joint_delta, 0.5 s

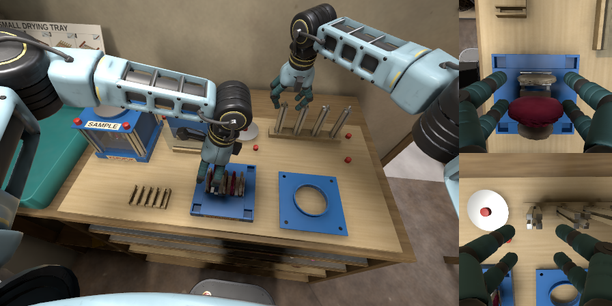R joints 94 12 -97 51 -88 82 -52, 634 -102 1050, 14 0 -99, 1 -100 0, 43, tips 19 -30 131, 19 30 131, -19 30 131, -19 -30 131. L joints 100 24 -108 108 -87 89 82, 404 96 1002, 0 26 -97, 100 1 0, 62, tips 19 39 131, 19 -39 131, -19 -40 131, -19 40 131. Torso joints 772. Base. Head 7 54. Camera 127 9 1462, 58 7 -81, 13 -99 0

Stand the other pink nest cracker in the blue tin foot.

R500500500501500500500501t500499500i500500500m500500500r500500500 L443487458478436445504499t500500500i500500500m500507500r500493500 B500500500
